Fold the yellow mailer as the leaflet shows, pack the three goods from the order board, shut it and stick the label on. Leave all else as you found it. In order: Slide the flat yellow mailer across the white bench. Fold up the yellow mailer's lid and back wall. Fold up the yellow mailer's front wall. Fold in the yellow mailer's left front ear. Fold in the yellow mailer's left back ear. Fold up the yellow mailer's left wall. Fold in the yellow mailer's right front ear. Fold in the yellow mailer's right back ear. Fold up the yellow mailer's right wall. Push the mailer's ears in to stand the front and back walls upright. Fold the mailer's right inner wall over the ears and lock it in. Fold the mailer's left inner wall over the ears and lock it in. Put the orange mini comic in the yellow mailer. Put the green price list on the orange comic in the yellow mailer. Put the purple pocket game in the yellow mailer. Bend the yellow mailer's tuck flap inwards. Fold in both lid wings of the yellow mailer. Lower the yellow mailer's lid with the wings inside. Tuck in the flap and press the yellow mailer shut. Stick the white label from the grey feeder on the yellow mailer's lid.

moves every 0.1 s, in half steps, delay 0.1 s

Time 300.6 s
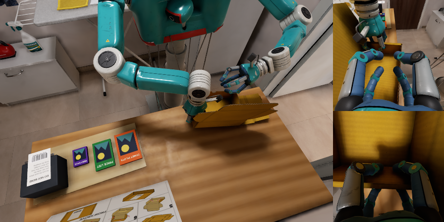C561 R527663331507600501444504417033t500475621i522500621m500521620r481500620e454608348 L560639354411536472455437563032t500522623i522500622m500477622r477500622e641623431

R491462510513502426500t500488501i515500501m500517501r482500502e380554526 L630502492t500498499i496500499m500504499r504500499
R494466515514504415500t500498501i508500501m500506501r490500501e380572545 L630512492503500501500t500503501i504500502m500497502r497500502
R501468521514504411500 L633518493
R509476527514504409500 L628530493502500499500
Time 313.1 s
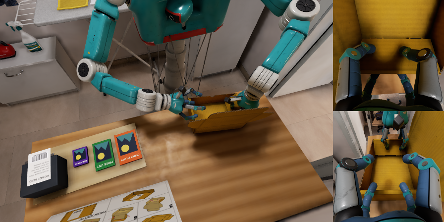C561 R530655338593536511483566427072t500457623i542500623m500543623r457500623e420641372 L578667339503600500420502560057t500535623i539500624m500465623r465500623e616597398

L500524500501500497500
Rm500502501 L501514502i498500500
Lt500499499i498500500
hold
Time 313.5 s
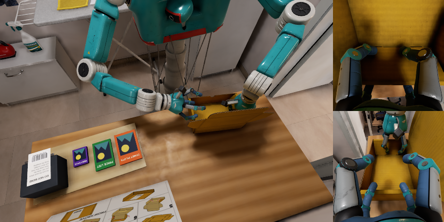C561 R530655338593536511483567427072t500457623i542500623m500543623r457500624e420641372 L577671339505600501420503560057t500535623i536500623m500465623r465500623e613599397

Rr491500499 L502500499i499500500m500504500r505500500
Lm500505500
Rr492500499 Lt500501501i500500499r506500500
Rm500501500 Li500500499m500505500r506500500
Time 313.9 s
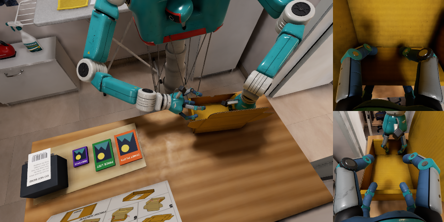C561 R530655338593536511483566427072t500457623i542500623m500543624r457500624e420641372 L577671339505600501420503560053t500535623i536500623m500468623r469500623e613599397

Li500500501m500505500r506500500
Li501500501m500505500r506500500
Lm500505500r506500500
Lm500505500r506500500
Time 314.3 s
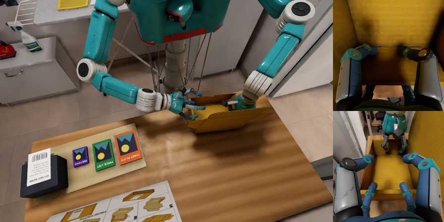C561 R530655338593536511483566427072t500457623i542500623m500543623r457500623e420641372 L577671339505600501420503560049t500536624i536500623m500474623r475500623e613599397

Lm500505500r506500500
Lm500505500r506500500
Lm500505500r506500500
Rm500501499 Lm500505500r501500500
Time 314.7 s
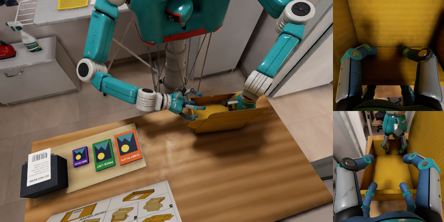C561 R530655338593536511483566427072t500457623i542500623m500543623r457500623e420641372 L577671339505600501420503560043t500536624i536500624m500479623r481500624e613599397

Lm500505500
Lm500503500r500500499
Lt500484495i478500493m500519490r523500488
Lt500470487i460500480m500534473r538500471
Lt500464479i452500467m500542458r544500456
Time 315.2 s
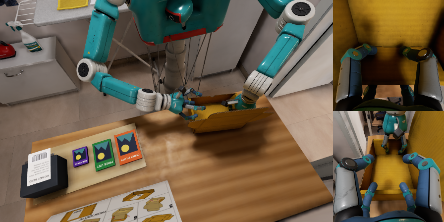C561 R530655338593536511483566427071t500457623i542500623m500542623r457500623e420641372 L578671339505600501420504560037t500533623i534500623m500483623r483500623e613599397

Rm500502501 L503498501500500506500t500469482m500539460r541500458
L503496501499500515500t500482489i468500478m500532468r535500464
L507494502498500513500i469500478m500531470r533500466
L509492501498500507500t500483489i469500477
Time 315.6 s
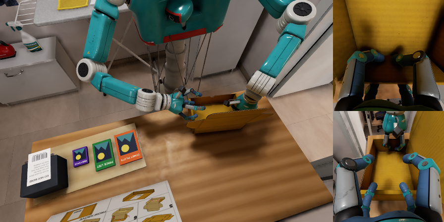C561 R530655338593536511483566427071t500457623i542500623m500542623r457500623e420641372 L579671339500600500420500560011t500517617i519500618m500493618r493500619e616600398

Rm500502500r492500500 L506496500500500500500m500530469
L504498499501500496500
L499498498
L497498499
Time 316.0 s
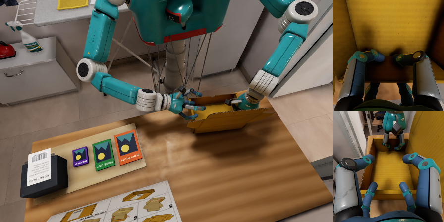C561 R530655338593536511483566427072t500457623i542500623m500542623r458500623e420641372 L579671339499600500420499560011t500518618i519500619m500493618r493500619e617600399

hold
L497498499
Rm500503500
hold
R503508508
